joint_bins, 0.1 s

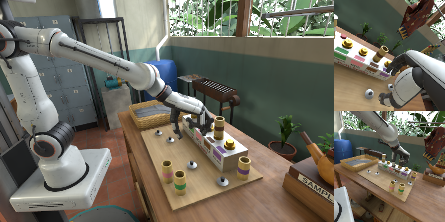R joints -2 -9 125 -4 25 -13, 586 45 188, 10 -2 -99, 99 11 10, 72, tips 22 19 176, 34 113 178, 9 113 178, -14 57 93, -31 55 84. Torso joints 434. Base. Camera 518 -566 568, -3 91 -42, 100 0 -7

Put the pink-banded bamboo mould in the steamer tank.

133 126 130 153 131 89 136 128 128 128 128 128 128 128 128 128 128 128 128 128 128 128 128 128 128 128
